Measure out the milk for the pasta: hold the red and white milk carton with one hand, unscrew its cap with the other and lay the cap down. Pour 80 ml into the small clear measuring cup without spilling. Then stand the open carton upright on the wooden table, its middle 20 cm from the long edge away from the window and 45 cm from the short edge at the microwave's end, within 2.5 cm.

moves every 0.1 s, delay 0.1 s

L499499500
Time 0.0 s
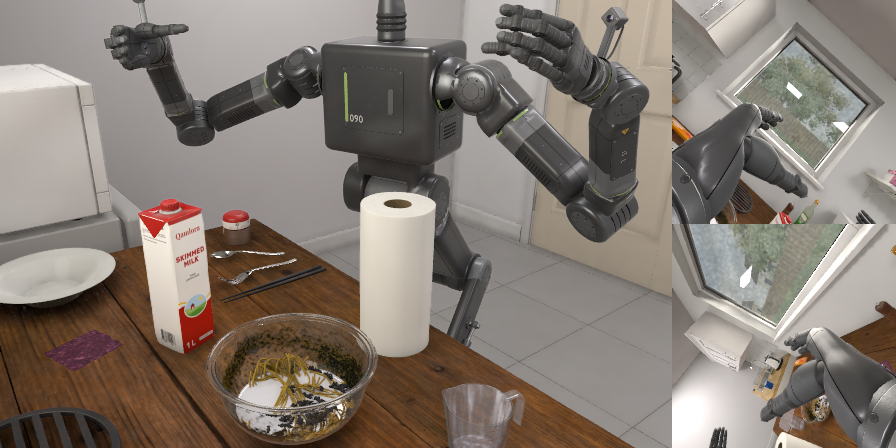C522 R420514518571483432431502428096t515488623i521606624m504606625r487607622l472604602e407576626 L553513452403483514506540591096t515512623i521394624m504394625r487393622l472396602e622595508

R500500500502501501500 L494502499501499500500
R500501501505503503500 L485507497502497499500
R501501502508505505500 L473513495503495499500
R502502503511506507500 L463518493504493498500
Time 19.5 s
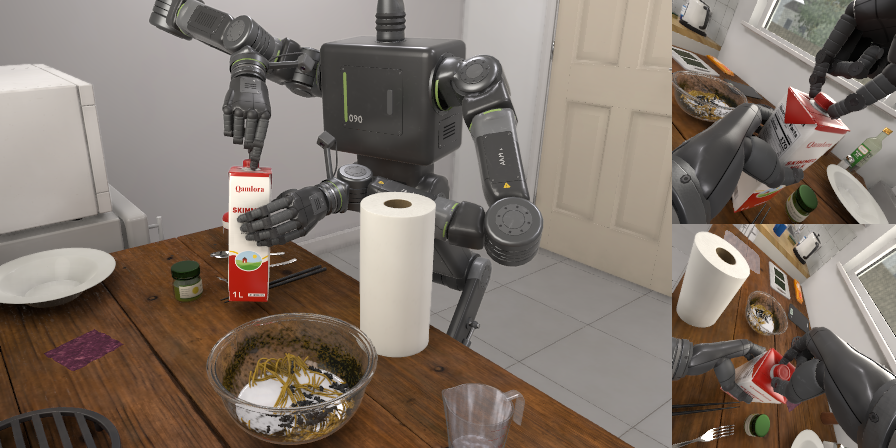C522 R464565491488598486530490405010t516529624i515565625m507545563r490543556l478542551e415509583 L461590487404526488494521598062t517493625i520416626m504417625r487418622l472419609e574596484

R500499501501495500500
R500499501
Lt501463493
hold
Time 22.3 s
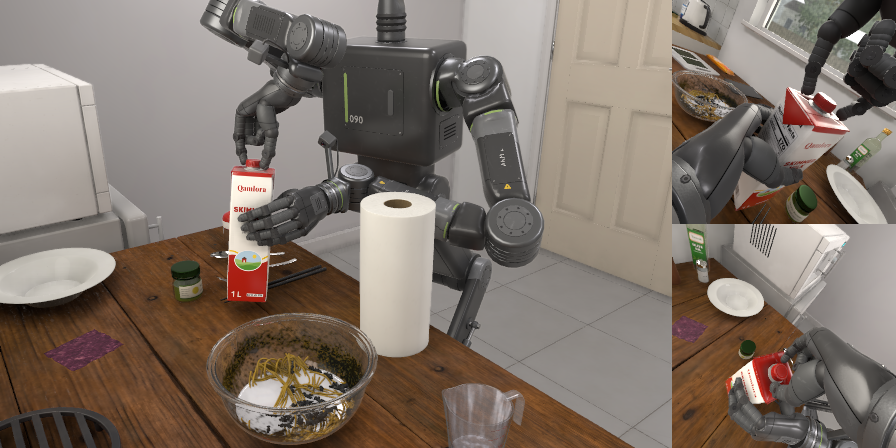C522 R464565491489598486424501565021t515522624i515572626m507544574r490540566l478539559e450509547 L461589487404525489494521598062t516493624i521416626m504417625r487418622l472419609e574596484

R500499501500501500500t500505500i500494500
R500499501500502500500
R500499501500501500500i500494500e503497500
R500499502500498500500t500504500i500494500
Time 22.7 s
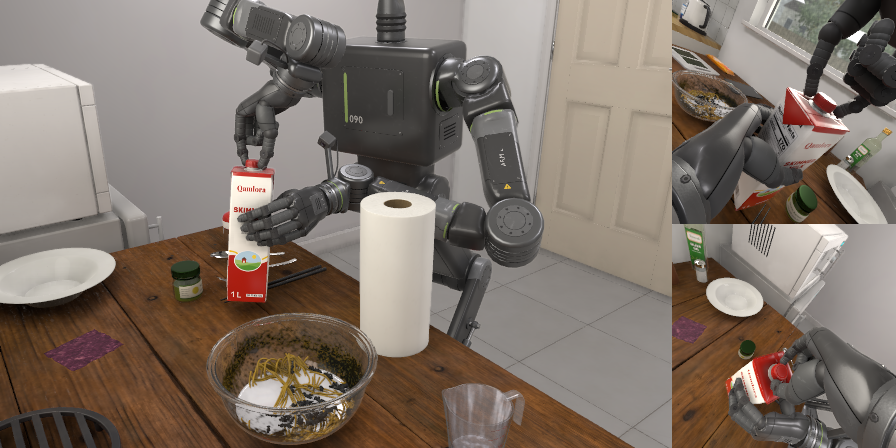C522 R464565491489598486425501566014t515526624i515567626m507544574r490540566l478539559e450509547 L461589487404525489494521598062t516493624i521416626m504417625r487418622l472419609e575596484

R500498502500496500500t500502500i500495499
R500499502501493501500t501509498i502489497m500500498r500500498l501500498
R499499502502482503500t502517495i503483494m500500497r500500497e491503503
R500498502503468505500t502519494i503482494m500500497l501500497e484504506
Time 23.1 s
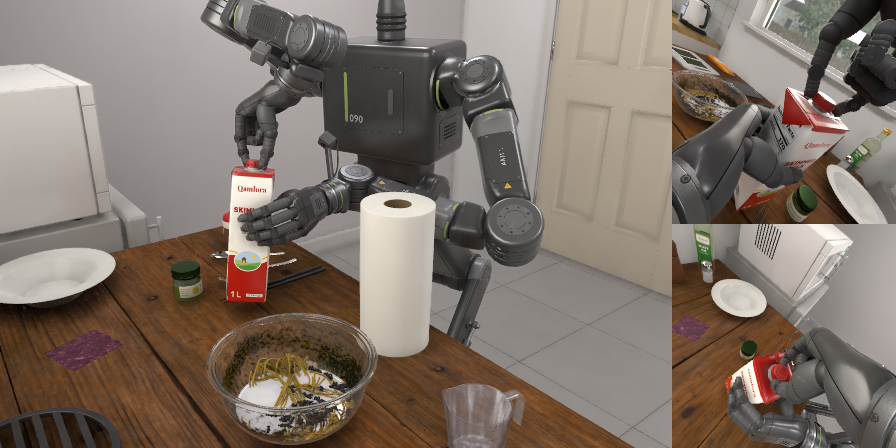C522 R464565491489598486418498556012t515527624i515564626m507544572r490540564l479539558e449508547 L461589487404525489494521598061t516493624i521416626m504417625r487418622l472419609e575596484

R500498501504455506500t501520494i503481494m500500497r500500497e482491515
R500497501505447507500m500500497r500500497l501500498e487473524
R500497502506443508500m500500497l500500498
R500497503507442509500m500500497r500500497l500500498
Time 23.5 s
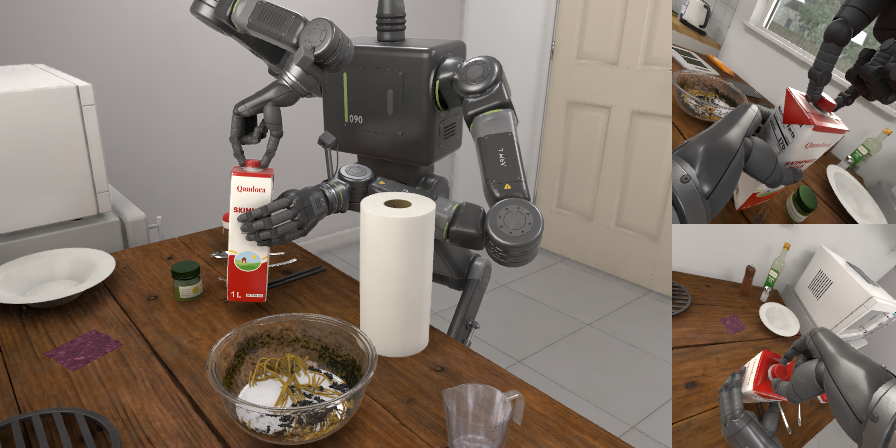C522 R464565491489598486401488492011t515528624i516564626m507544569r490540561l479540555e443501556 L461589487404525489494521598061t516493624i521416626m504417625r487418622l472419609e575596484

R500498502507442509500
R499498502506442508500m500500497r500501497l500501498e462498536
R500498502506442507500
R500497503506442508500t502519494m500500497r500501498l500501498
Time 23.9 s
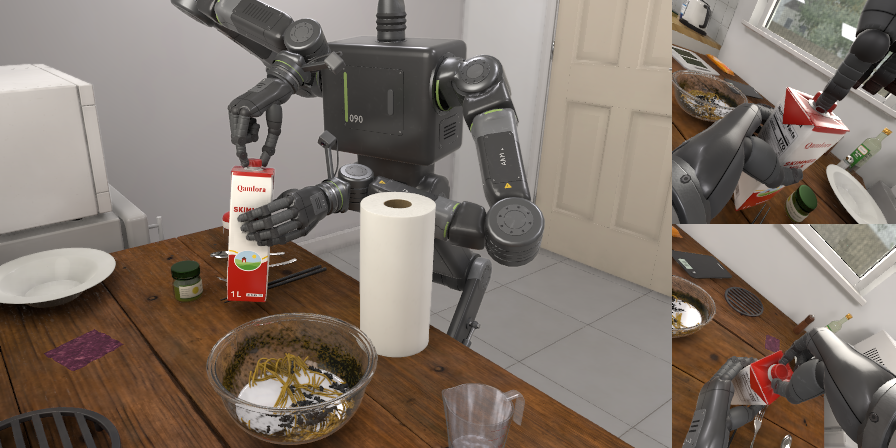C522 R464564491489598486439482423011t515528624i516564626m507544565r490541558l479540553e428500569 L461589487404525489494521598062t516493624i521416626m504417625r487418622l472419609e575596484

R500497502506445508500
R500497502506448507500e474511531
R500497501505452506500m500501499r500501499l500501499
R500497501504456505500
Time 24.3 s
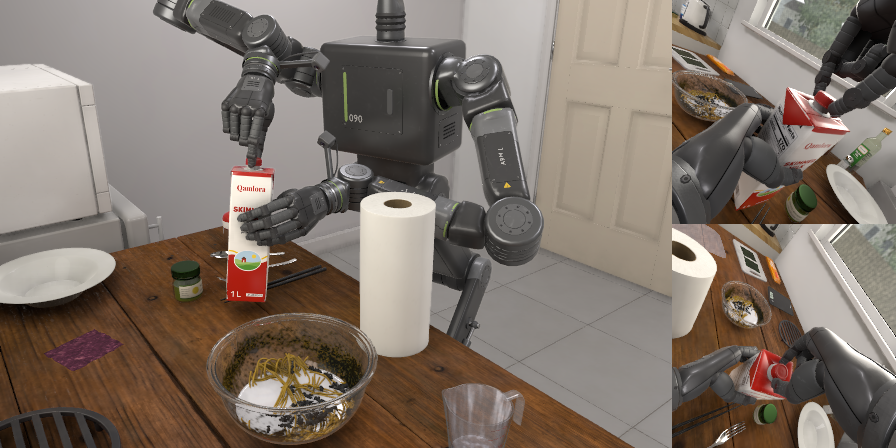C522 R464564491488598486507487401011t515528624i516564626m507544563r490541557l478541552e417505581 L461590487404526489494521598062t516493624i521416626m504417625r487418622l472419609e575596484

R500498500503470503500
R500499500501485502500r499501499
hold
hold
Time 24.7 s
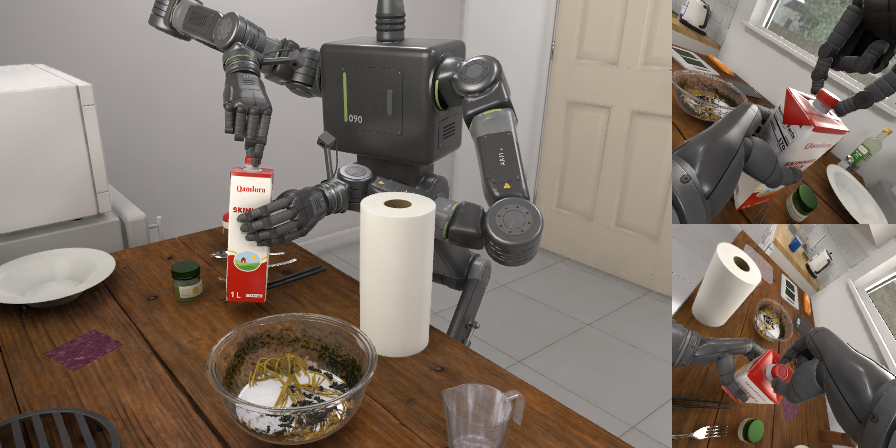C522 R464564491489598485534490407012t515528624i516564626m507545563r490542556l478542551e414509583 L461589487404526489494521598062t516493624i521416626m504417625r487418622l472419609e575596484

hold
hold
R500488503
R498478506501501499500e502490508
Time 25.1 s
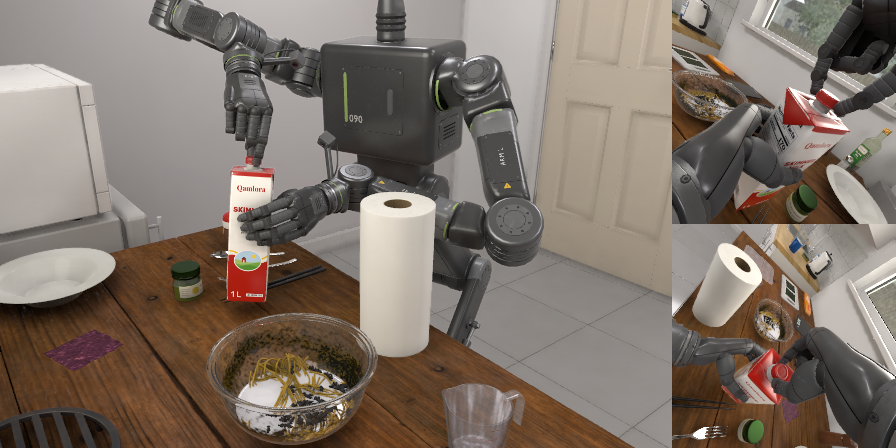C522 R464563491489598486534490407012t515528624i516564626m507545563r490542556l478542551e414509584 L461589487404525489494521598062t516493624i521416626m504417625r487418622l472419609e575596484

R483477513501505499500e496491521
R465486521501510498500e489499532
R454500526501513497500e483508539
R453514527501514496500e483514537
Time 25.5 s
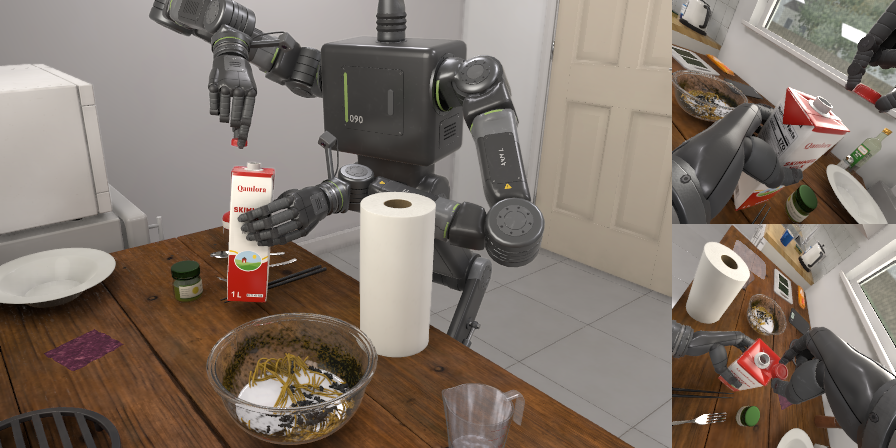C522 R453557498490599488523490403012t515528624i516564626m507545563r490542556l478542551e411508595 L461589487404525489494521598062t516493624i521416626m504417625r487418622l472419609e575596484

R459527525501513497500e485517532
R465536522502513497500 Lt500463493i499519498m500509499r501505499l501501500
R470542520502512498500
R472544519502512498500
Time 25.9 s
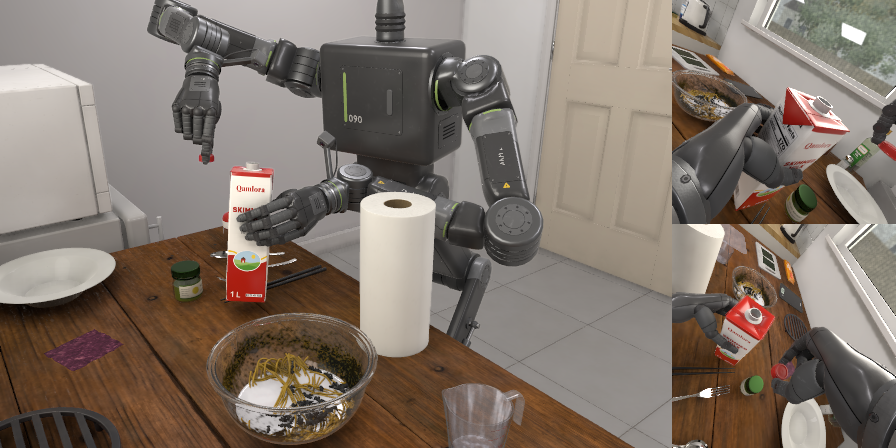C522 R438570507493599491506491401012t515528624i516564626m507545563r490542556l478542551e405515606 L461589487404526489494521598062t515493624i521416626m504416625r487418622l473419609e575596484

R472546518502512498500t503518494r500501500
R472546518502512498500
R473546517502512498500e494521512
R474547517503512497500 Lt502463493l500502501
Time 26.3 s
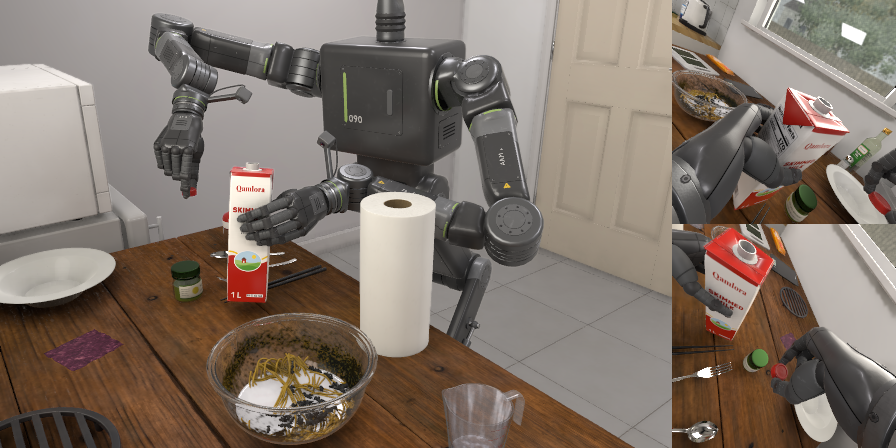C522 R427589514495600495489494401012t516528624i516564626m507545563r490543556l478542551e402525612 L461589487404526489494521598062t515493624i520416626m504416625r487417622l473419609e575596484

R476547514502511497500
R479549512502511498500
R481552508502512498500
R485552505502511498500
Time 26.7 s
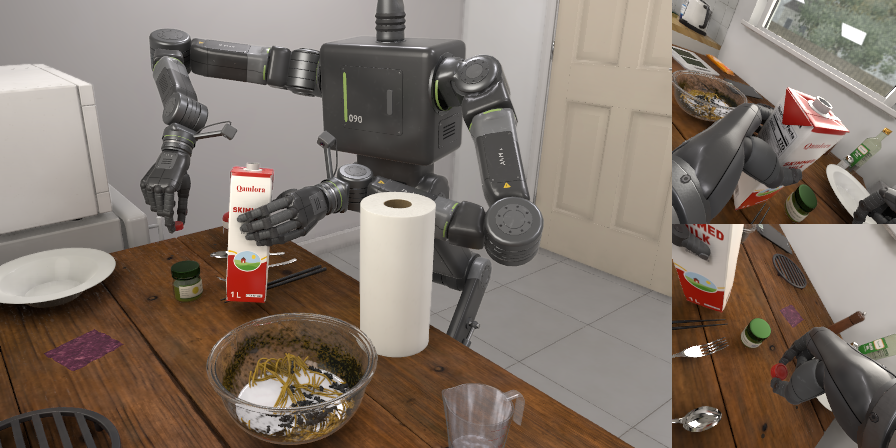C522 R418609519499600499473498404012t517528624i516564626m507545563r490543556l478542551e400534614 L461589487404526489494521598062t515493624i520416626m504416625r487417622l472419609e575596484

R490547503501508498500e499521488
R495538502501505499500
R499526500
R500517501
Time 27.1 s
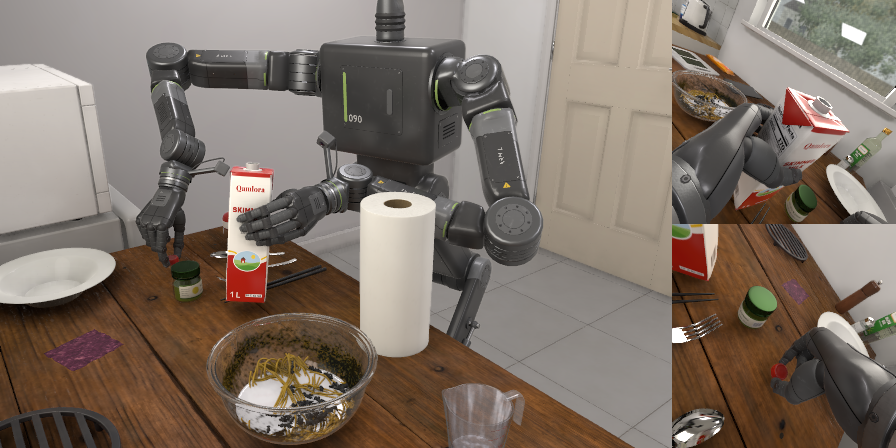C522 R415626520501600501465501406012t517528624i516564626m507545563r490543556l478542551e400542610 L461589487404526489494521598062t515493624i520416626m504416625r487417622l472419609e575596484

R501507500
hold
hold
hold
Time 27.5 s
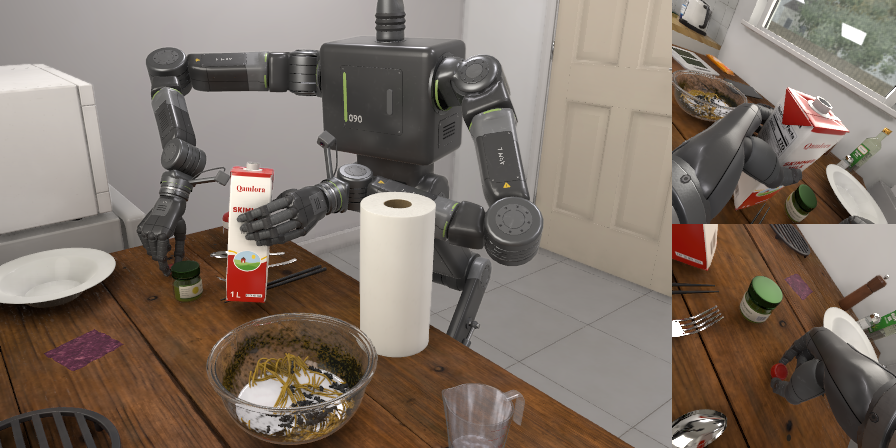C522 R415628520501600500465501406012t517528624i516564626m507545563r490543556l478542551e400543610 L461589487404525489494521598062t515493624i520416626m504416625r487417622l472419609e575596484

hold
Rt500518495i502480493
R502498499
hold
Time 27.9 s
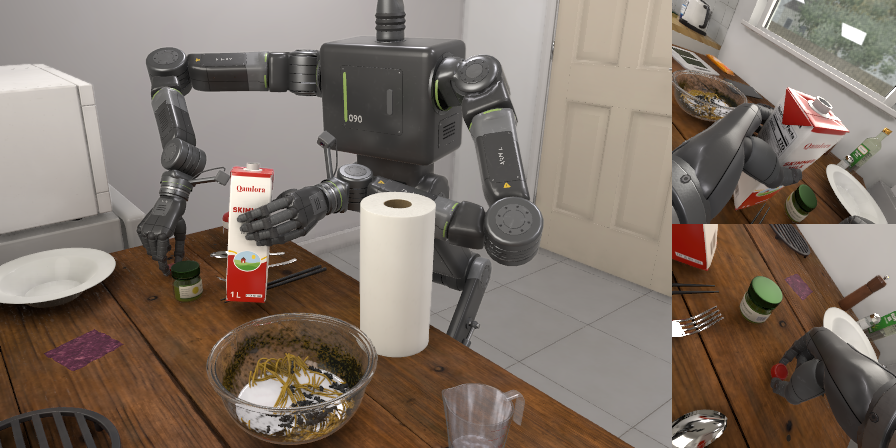C522 R415628520501600500465501406012t516528624i515564626m507545563r490543556l478542551e400543609 L461589487404525489494521598062t515493624i520416626m504416625r487417622l472419609e575596484

Lt503463493r500505499l499501500
hold
hold
R501500500t502516496i503484495
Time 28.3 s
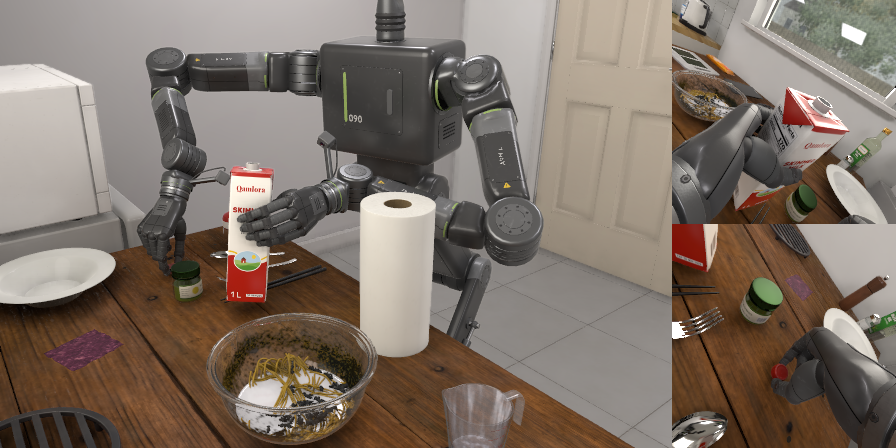C522 R415628520501600500465500406012t515528624i515564626m507545563r490543556l478542551e400543609 L461589487404525489494521598062t515493624i520416626m504416625r487418621l472419609e575596484

R501502500t501514497i502486496 Ll501502500
R501504500t501512497i502487496
R501505501t501511497i502488496
R501498501t501511497i502490497
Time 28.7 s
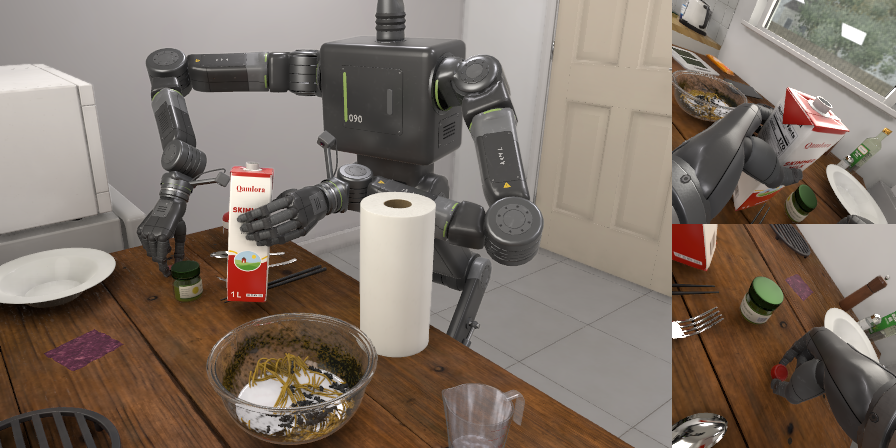C522 R415628519500600500466500406013t515527624i515563625m507545563r490543556l478542551e400544609 L461589487404525489494521598062t515493624i520416626m504417625r487418621l472419609e575596484

hold
hold
hold
hold
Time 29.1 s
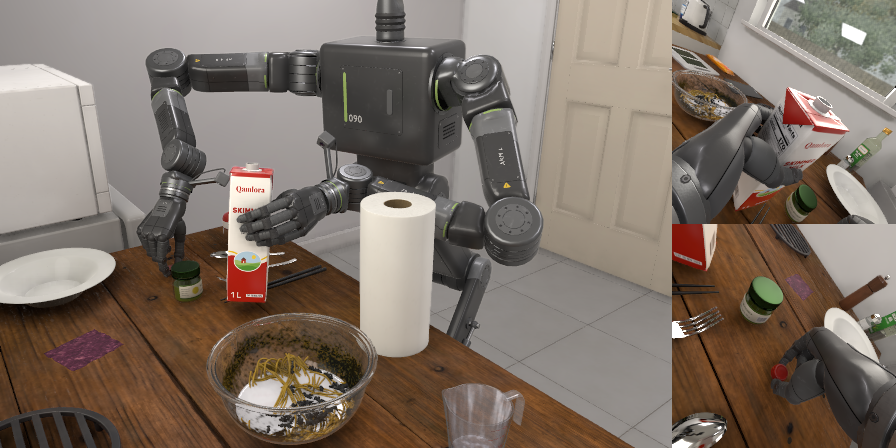C522 R415628519501600500465501406013t516527624i516564625m507545563r490543556l478542551e400543609 L461589487404526489494521598062t515493624i520416626m504417625r487418621l472419609e575596484

hold
R501499501t500506499i500494499 L504488495502500499500
Rt500501500i500499500 L507478488505500499500
Rt500499500i500501500 L511464478509500498500e507475482
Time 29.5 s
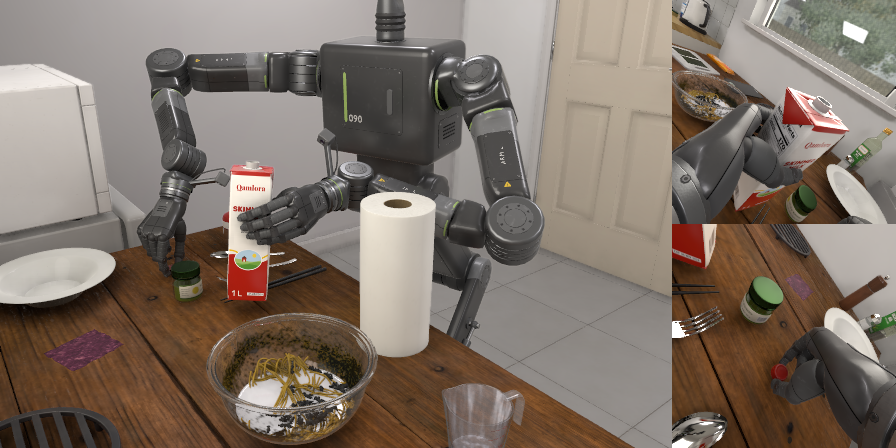C522 R415628519501600500466500406014t515526624i515565626m507545563r490543556l478542551e400544609 L462586485404527489494518598062t515493624i520416626m504417625r487418621l472419609e575594482

Rt500498500i500501500 L515458471512500497500e511466478
Rt500498500i500502500 L518454465512500496500e516460478
Rt500498500i500503500 L520458461512500496500e521460482
Rt500493500i500510500m500499504r500499502l500499501 L521463457512501496500e526461486
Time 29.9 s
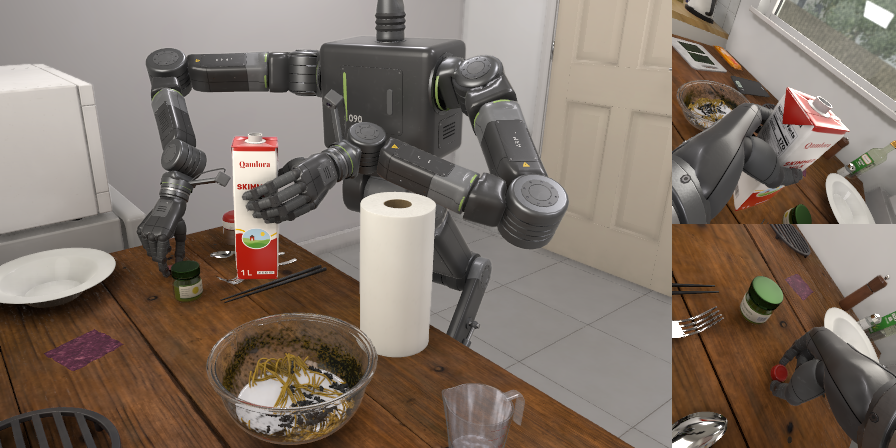C522 R415628519501600500465500406017t515524625i515566626m507545563r490543556l478542551e400543609 L468570472406533494495502600062t515493624i520416626m504417625r487418621l472419609e581580474

Rt500489500i500515500m500498507r500499504l500500503 L521469454512501497500e529464490
Rt500491500i500515500m500498508l500499504 L521476450511501497500e529468494
R501497501i500512499m499500506r500498506l501498506 L520481447511501497500e526471497
R501491501i500503500m499501504r500499505 L520486445511502497500e522476499
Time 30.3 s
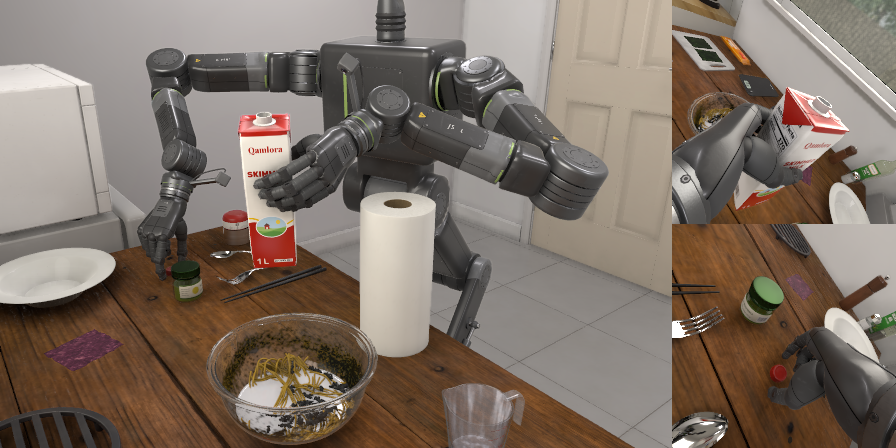C522 R415628520501600500465501406034t515514625i515583625m507543571r490541561l478540555e400544609 L475561453407538501496487599062t515493624i520416626m504416625r487417621l472419609e592567471

R501483501i500498500r500500503 L520489445511502498500e517480500
R501474503498501501500m500500502r500500502l500500502 L521494446510502498500e512484500
R501467506497502502500r500500502 L523495446510502498500
R501464512494503503500 L526498447510502498500
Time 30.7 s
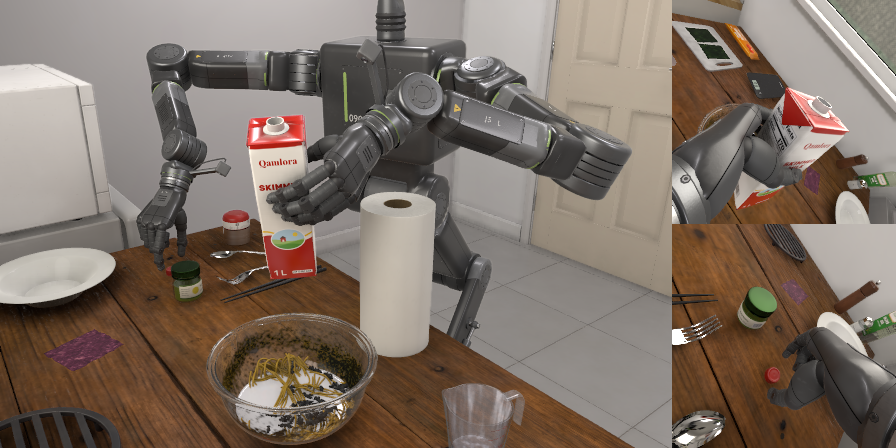C522 R415619520499600498464498407034t515513625i515581625m506544574r490541565l478539559e400540613 L483559430409540510499473596062t515493624i520416626m504416626r487417621l472419609e598560471

R501465517492504504500 L529499450511502498500
R501466519490505504500r500499501l501500500 L535501455511502498500
R502466519490505504500 L540502459511503498500
R502471517491504504500 L546504466511503498500m501510498r500505500l499503500
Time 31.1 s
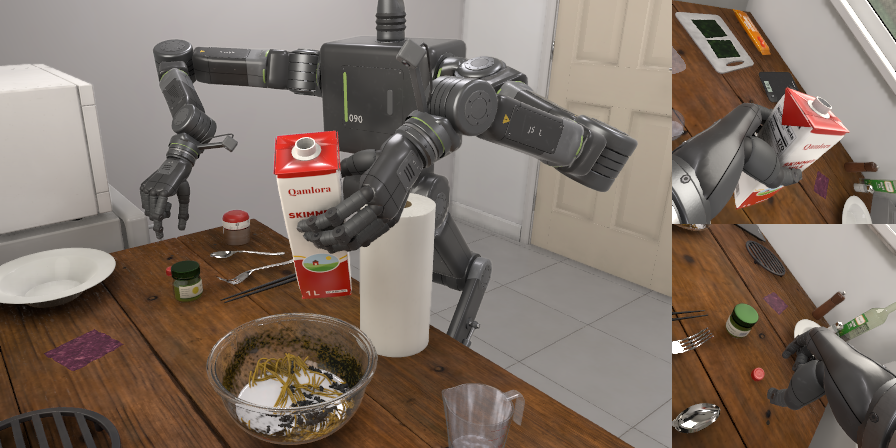C522 R415606526493599486459485410034t515513625i515581625m506543574r490540566l479539559e401539626 L496559412410540519501459591062t515493624i521416626m504416626r487417621l472418609e599558471

R502477514493503504500 L549505472512502499500
R501483510495502502500 L553506479512501499500
R501489506497502501500 L554508486512501498500
R500494504498501501500 L556511493512501498500
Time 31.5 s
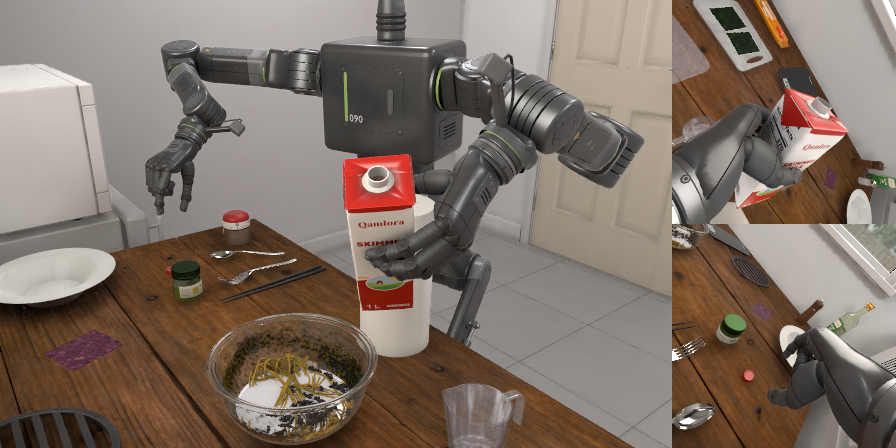C522 R416599530489597479457476413034t515513625i515581625m506543574r490540566l479539559e402540634 L516563402412538527502445584062t514493624i521416626m504416625r487417622l471418609e602557472

L555515499513501498500e518496508
L553522507514501499500e522498510
L548527514515501499500e523500512
L539535521515500499500
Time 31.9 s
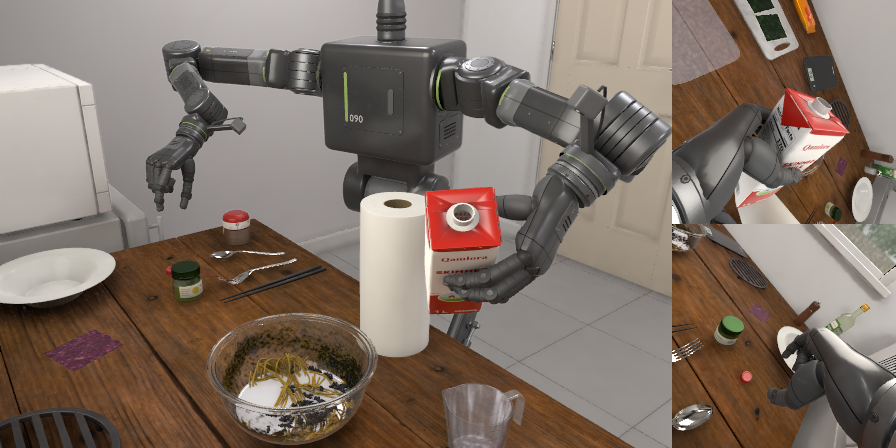C522 R416598530488597478457475413034t515513625i515581625m506543574r490540566l479539559e403540634 L537571403412533535503431572062t514493624i521416626m504416625r487417622l471418609e611556476

L529539525515500498500
L518544530515500498500
L509546532515500498500
L501547532515500498500
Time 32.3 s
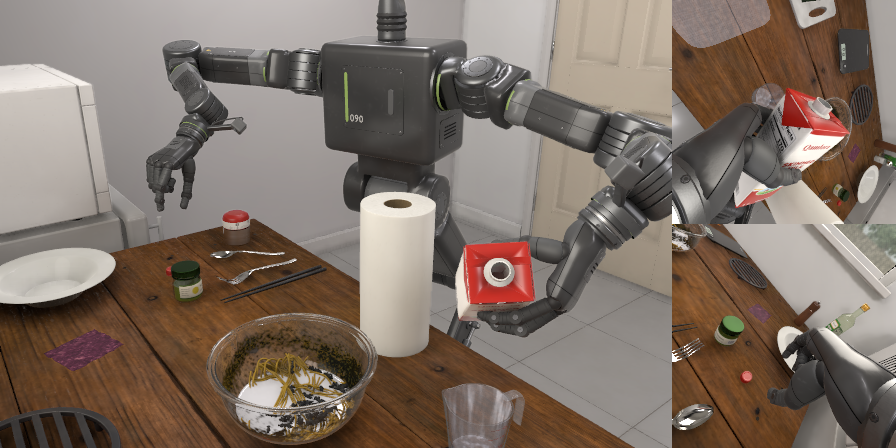C522 R416598530488597478457475413034t515513625i515581625m506543574r490540566l479539559e403540634 L546589414413528541501418558062t514493624i521416626m504416625r487417622l471418609e619559482

L498544528516500498500
L497532518518499498500t505463493m500510498l501503501
L498521508519500497500
L498510500518500497500
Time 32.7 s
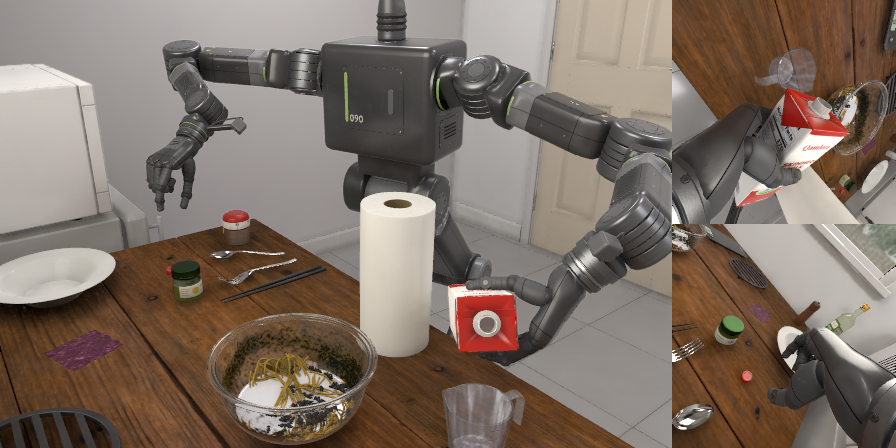C522 R416598530488597478457475413034t515513625i515581625m506543574r490540566l479539559e403540634 L545602422413520545498407538062t514492624i521416626m504416625r487417622l472418609e618563482

L498506499515500497500
L498502499511500497500
L499501500507501498500
hold
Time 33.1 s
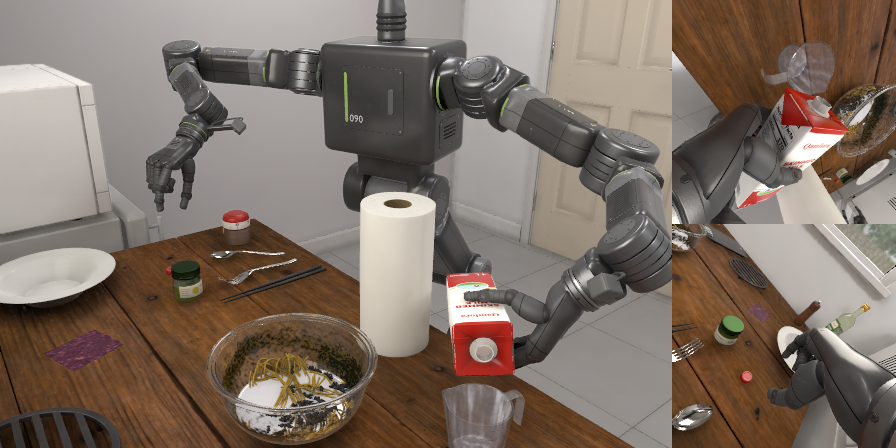C522 R416598530488597478457475413034t515513625i515581625m506543574r490540566l479539559e403540634 L545605421414516548495403523062t515492624i521416626m504416625r487417622l472418609e611565479

hold
L500498502501500500500
hold
hold
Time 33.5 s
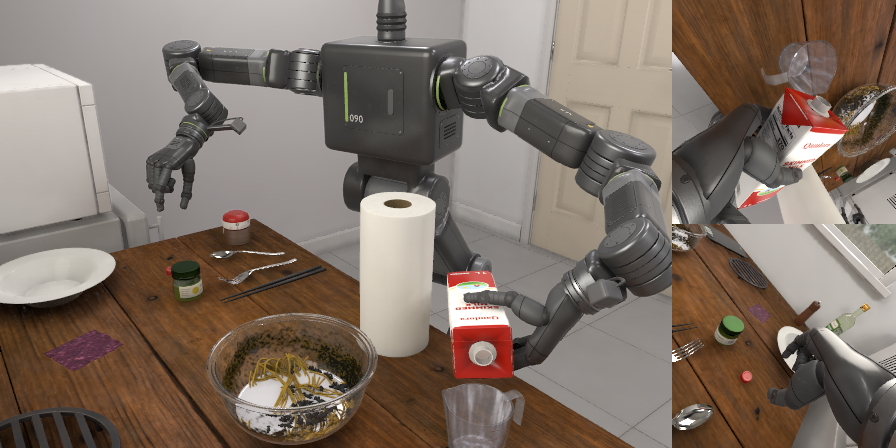C522 R416598530488597478457475413034t515513625i515581625m506543574r490540566l479539559e403540634 L545605421414515549495402522062t516492624i521415626m504416625r487417622l472418609e610566478

hold
hold
R498500502
hold
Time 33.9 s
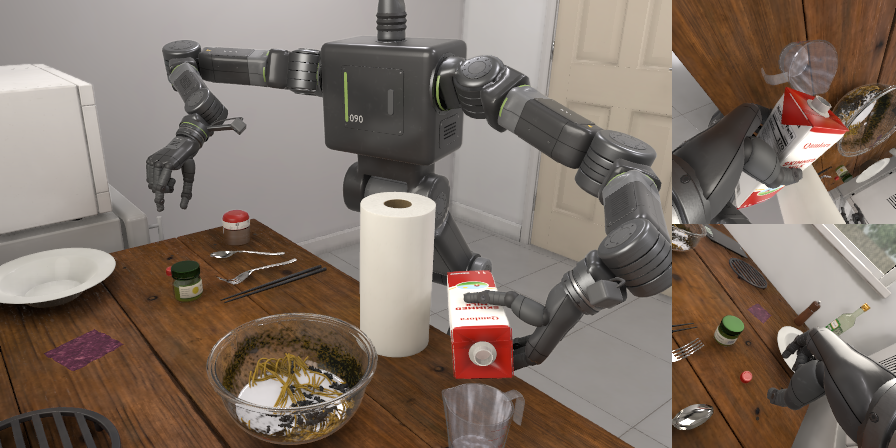C522 R416598530488597478457475413034t515513625i515581625m506543574r490540566l479539559e403540634 L545605421414515549495402522062t516492624i521415626m504416625r487417622l472418609e610566478

hold
R500500502
hold
hold
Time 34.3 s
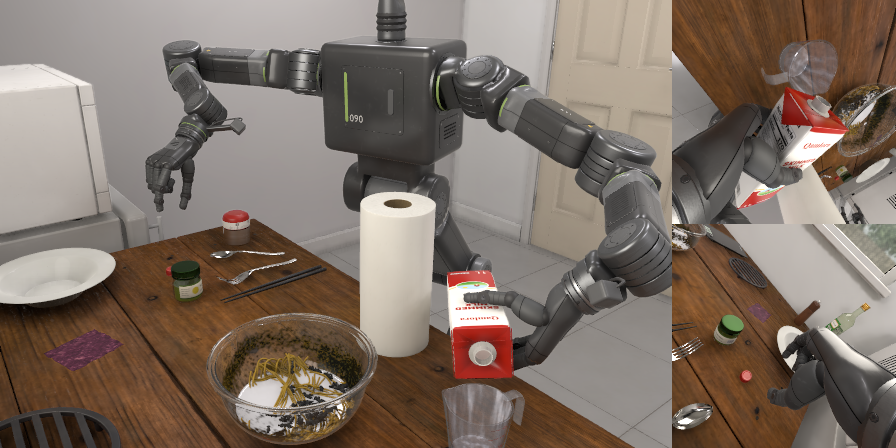C522 R415599531488597478457475413034t515513625i515581625m506543574r490540566l479539559e403540635 L545605421414515549495402522062t516492624i521415626m504416625r487417622l472418609e610566478

L500497501504502499500
L501497501507503499500
L500496501508503499500
L499495501507502499500t502462492i500522497m500513498r501505500l500501500
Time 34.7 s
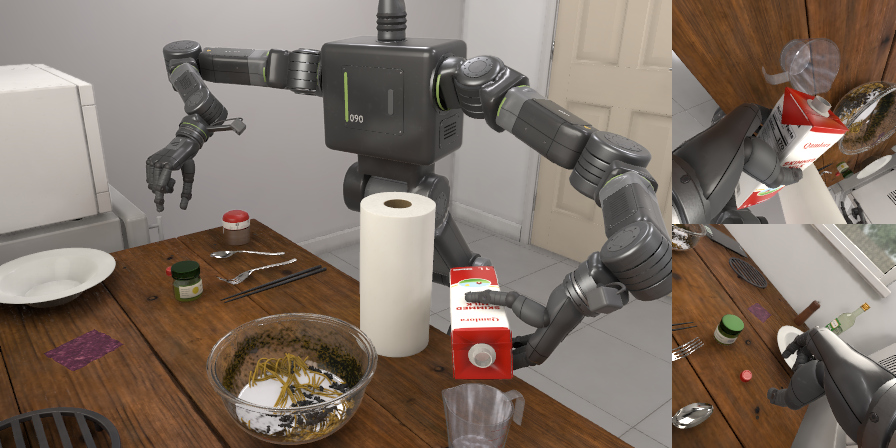C522 R415599531488597478457475413034t515513625i515581625m506543574r490540566l479539559e403540635 L545605421416512552495401515062t516492624i521415626m504416625r487417622l472418609e606566476

L499494501506501499500
L500494501506500499500
L500494501505500499500
L499495501505500499500
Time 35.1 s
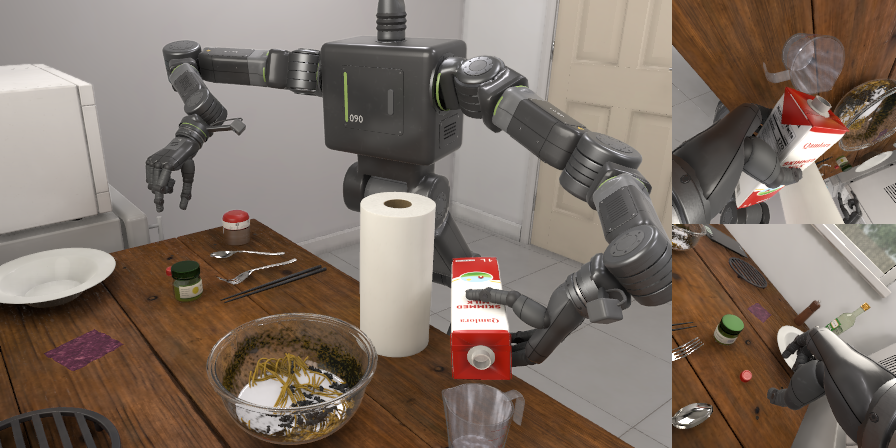C522 R415599531488597478457475413034t515513625i515581625m506543574r490540566l479539559e403540635 L545603421416509554494400507061t515492624i521415626m504416626r487417622l472418609e602565474

hold
hold
hold
hold
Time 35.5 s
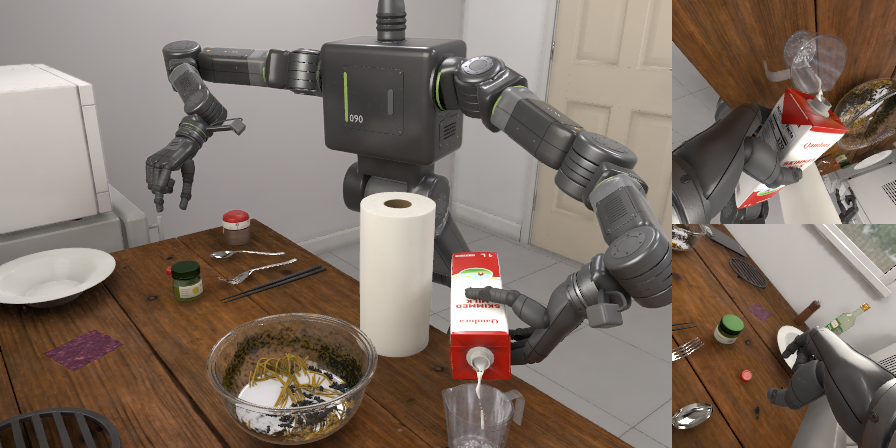C522 R415599531488597478457475413034t515513625i515581625m506543574r490540566l479539559e403540635 L545603421416508554493400505061t516492624i521415626m504416626r487417622l472418609e601565474

hold
L500497501
hold
hold
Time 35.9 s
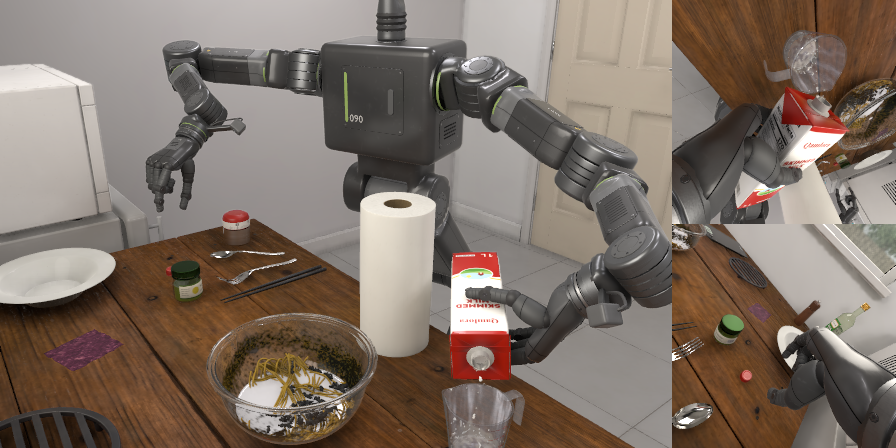C522 R415599531488597478457475413034t515513625i515581625m506543574r490540566l479539559e403540635 L545602421416508554493400505061t516492624i521415626m504416626r487417622l472418609e601565474

hold
hold
L500496501502500500500
L500495501504500499500
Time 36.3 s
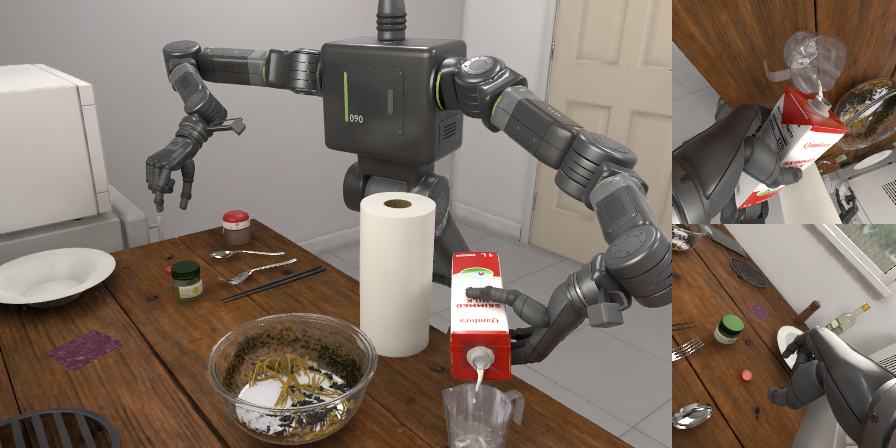C522 R415599531488597478457475413034t515513625i515581625m506543574r490540566l479539559e403540635 L545602421416508554493400504061t516492624i521415626m504416626r487417622l472418609e600565473

hold
hold
hold
hold
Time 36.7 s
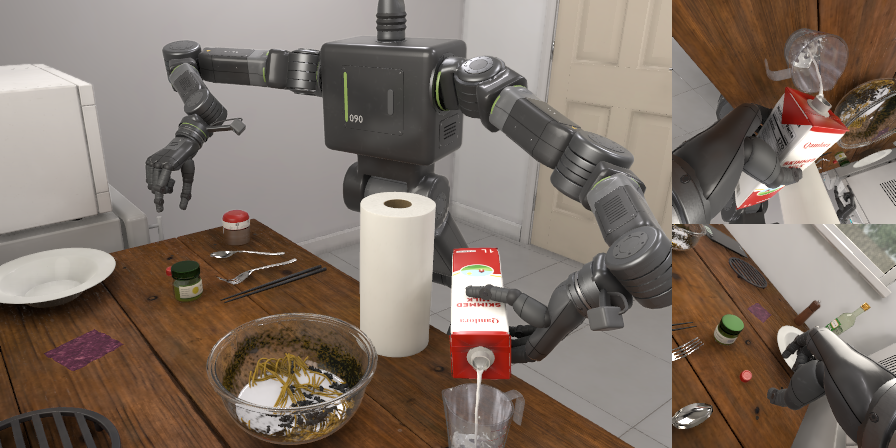C522 R415599531488597478457475413034t515513625i515581625m506543574r490540566l479539559e403540635 L545602421416507554492400501061t516492624i521415626m504416626r487417622l472418609e599565473

hold
hold
hold
hold
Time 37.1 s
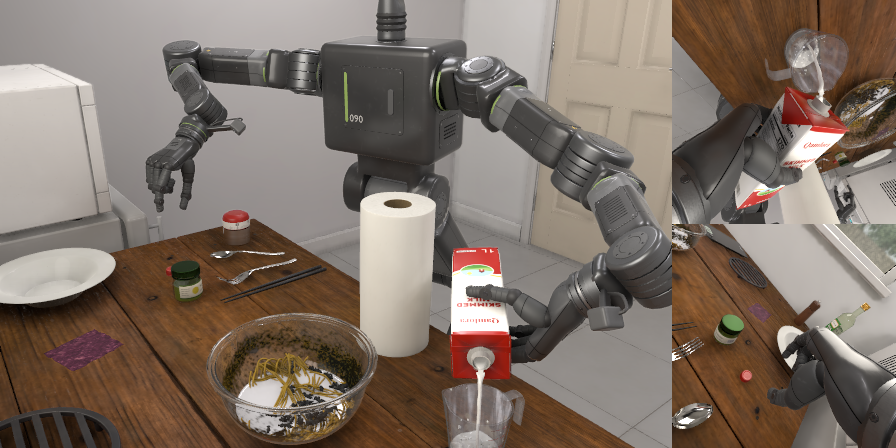C522 R415599531488597478457475413034t515513625i515581625m506543574r490540566l479539559e403540635 L545602421416507554492400501061t516492624i521415626m504416626r487417622l472418609e599565473

hold
hold
hold
L500497501501500500500
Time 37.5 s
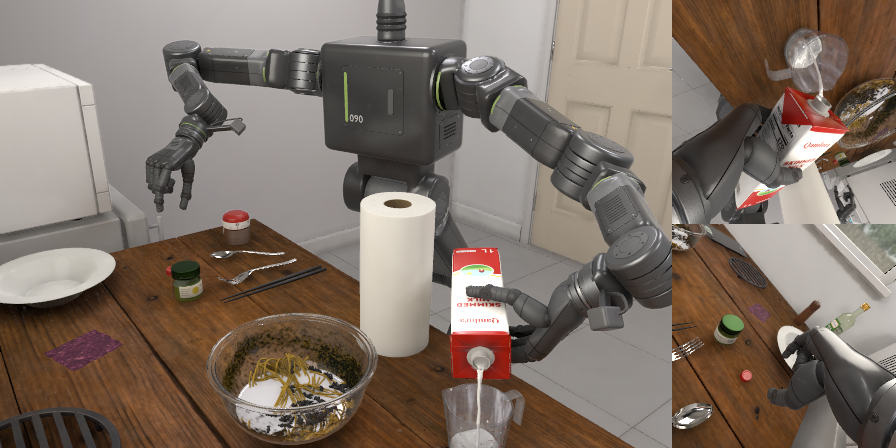C522 R415599531488597478457475413034t515513625i515581625m506543574r490540566l479539559e403540635 L545602421416507554492400501061t516492624i521415626m504416626r487417622l472418609e599565473

hold
hold
hold
hold
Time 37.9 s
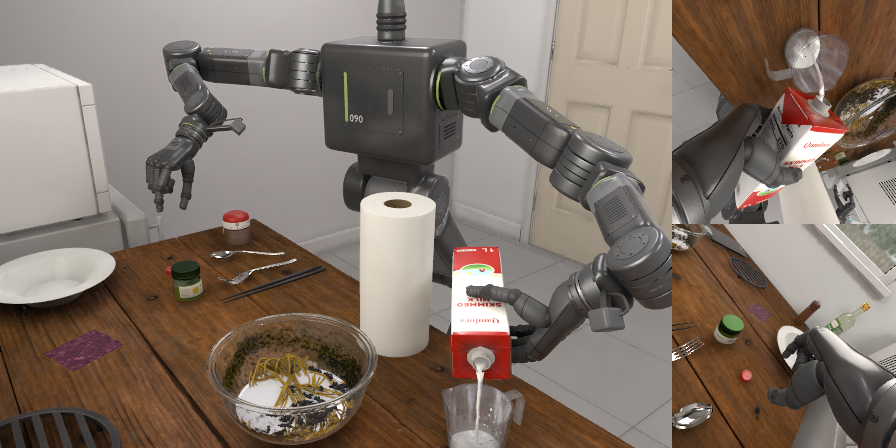C522 R415599531488597478457475413034t515513625i515581625m506543574r490540566l479539559e403540635 L545601421416507554492400501061t516492624i521415626m504416626r487417622l472418609e598565473

hold
hold
hold
hold
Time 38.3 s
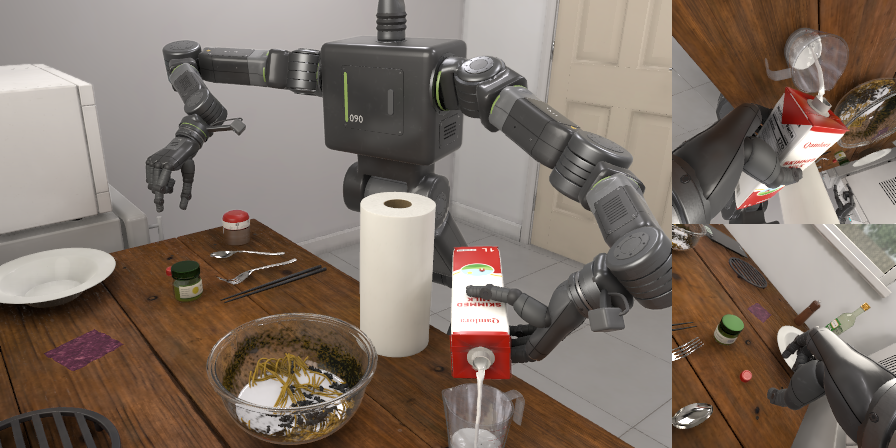C522 R415599531488597478457475413034t515513625i515581625m506543574r490540566l479539559e403540635 L545601421416507554492400501061t516492624i521415626m504416626r487417622l472418609e598565473

hold
hold
hold
hold
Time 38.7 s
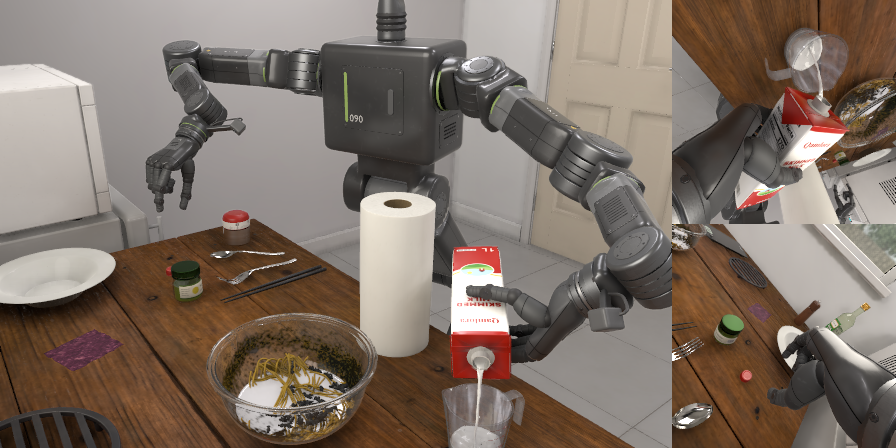C522 R415599531488597478457475413034t515513625i515581625m506543574r490540566l479539559e403540635 L545601421416507554493400501061t516492624i521415626m504416626r487417622l472418609e598565472

hold
hold
hold
hold
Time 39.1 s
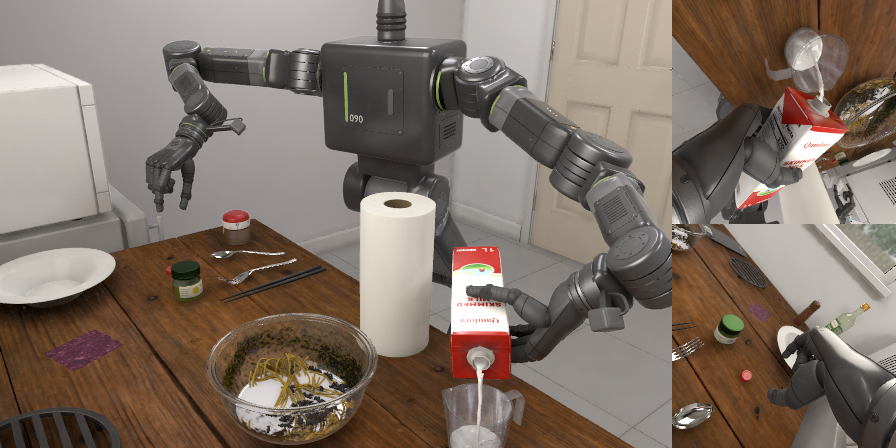C522 R415599531488597478457475413034t515513625i515581625m506543574r490540566l479539559e403540635 L545601421416507554492400501061t516492624i521415626m504416626r487417622l472418609e598565472

hold
L500497501501500500500
hold
hold
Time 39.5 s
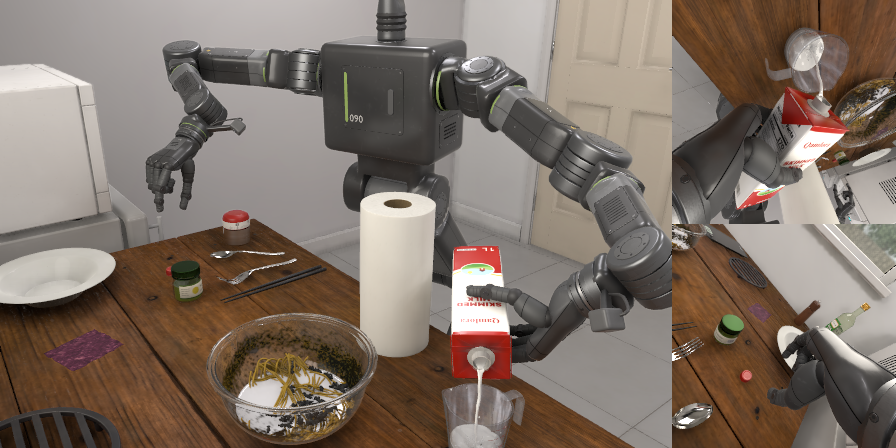C522 R415599531488597478457475413034t515513625i515581625m506543574r490540566l479539559e403540635 L545601421416506554493400500061t516492624i521415626m504416626r487417622l472418609e598565472

hold
hold
L499498502
L499498502499500500500
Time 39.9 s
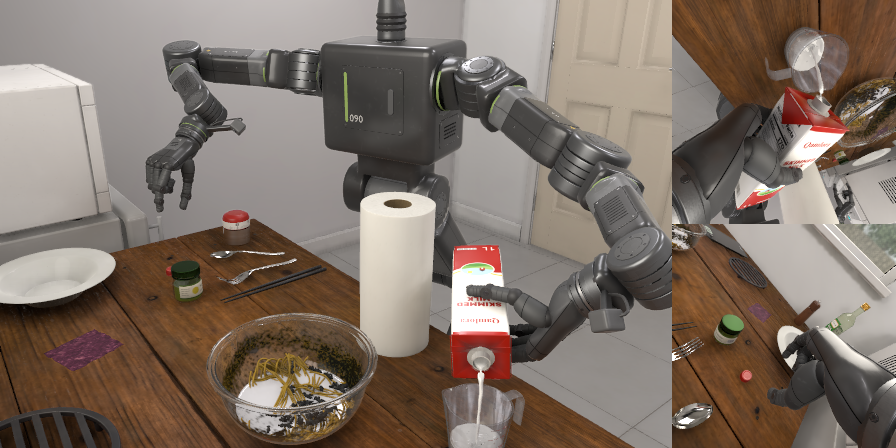C522 R415599531488597478457475413034t515513625i515581625m506543574r490540566l479539559e403540635 L545601421416506554493400500061t516492624i521415626m504416626r487417622l472418609e598565472

hold
hold
hold
hold
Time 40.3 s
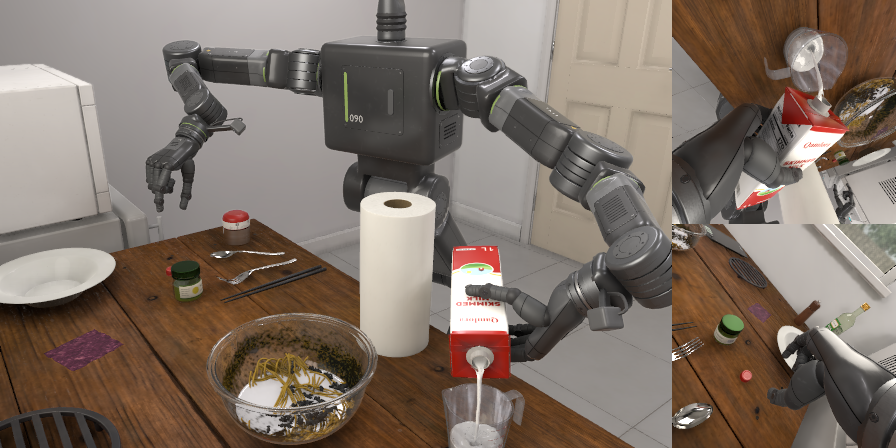C522 R415599531488597478457475413034t515513625i515581625m506543574r490540566l479539559e403540635 L545601421416506554493400501061t516492624i521415626m504416626r487417622l472418609e598565473

hold
hold
hold
hold
